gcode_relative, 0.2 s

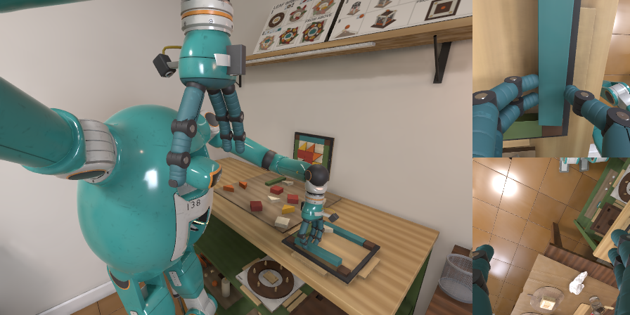R 327 -250 451, 0 0 -100, 0 100 0, 126, tips 0 -75 146, 12 74 147, -12 74 147. L 445 181 43, 0 -14 -99, -48 -87 12, 25, tips 0 22 145, 12 -20 147, -12 -20 147. Base. Camera 472 -506 534, -38 88 -28, 92 39 0

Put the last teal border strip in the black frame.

T2 G91 G1 X-1.5 Y0.9 Z-2.4 A0.5 B0.7 C0.1 S9.8
